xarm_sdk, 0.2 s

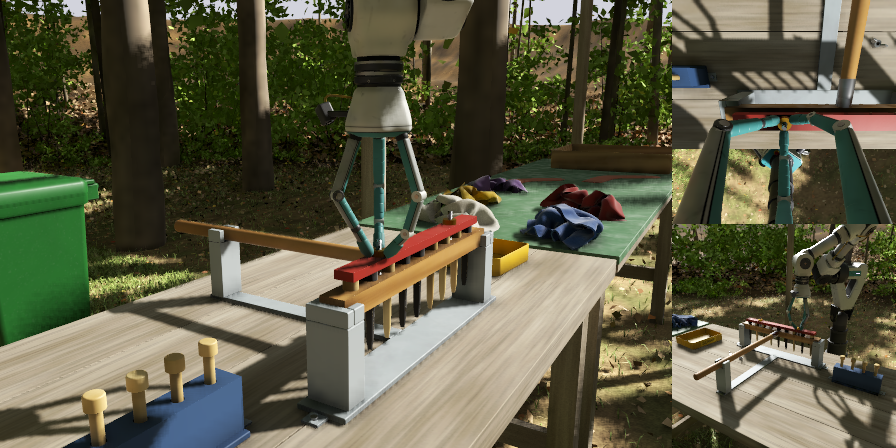R 361 -488 175, 0 0 -100, -99 -14 0, 17, tips 0 -14 199, 14 8 199, -12 7 199. Base. Camera 636 206 369, -29 -93 -21, -95 30 -1
arm.set_servo_cartesian([361.1, -487.6, 175.5, 179.9, 0.0, -81.8])
arm.set_gripper_position(80)
arm.move_thumb(0.0, -14.1, 199.1)
arm.move_index(13.6, 7.9, 199.2)
arm.move_middle(-12.3, 7.1, 199.3)
base.move(0.0, 0.0, 0.0)

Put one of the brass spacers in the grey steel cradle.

arm.set_servo_cartesian([361.3, -487.7, 178.2, 179.9, 0.1, -81.8])
arm.set_gripper_position(10)
arm.move_thumb(0.0, -7.8, 197.6)
arm.move_index(4.7, 3.1, 196.5)
arm.move_middle(-3.4, 2.0, 196.1)
base.move(0.0, -0.2, 0.0)
